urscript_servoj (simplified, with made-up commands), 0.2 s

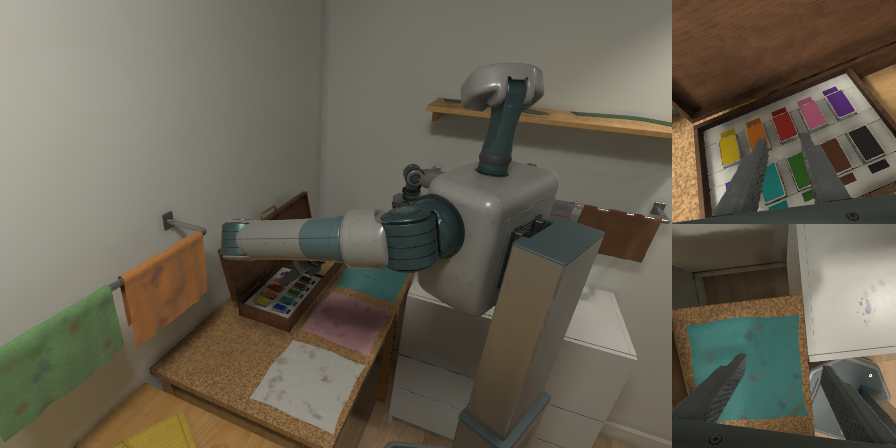R joints 47 57 -51 115 70 -100 -52, 518 -353 189, 0 0 -100, -98 -19 0, 92. L joints 74 25 -111 108 28 -86 110, 645 130 109, 61 20 -76, 21 -97 -9, 40. Torso joints 882. Base. Camera -319 782 910, 66 -60 -44, -65 -75 4
right: servoj([0.8129, 0.9881, -0.8829, 2.0152, 1.2191, -1.7466, -0.9026])
right: rq_move(72)
left: servoj([1.2924, 0.4289, -1.9377, 1.8810, 0.4915, -1.4932, 1.9123])
left: rq_move(175)
set_torso([0.882])
set_base([0.000, 0.000, 0.0000])

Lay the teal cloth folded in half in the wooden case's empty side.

right: servoj([0.8129, 0.9663, -0.8985, 1.9692, 1.1985, -1.7291, -0.9617])
right: rq_move(77)
left: servoj([1.3264, 0.3830, -1.9503, 1.8817, 0.5869, -1.4223, 1.7594])
set_torso([0.883])
set_base([0.000, 0.000, -0.0002])
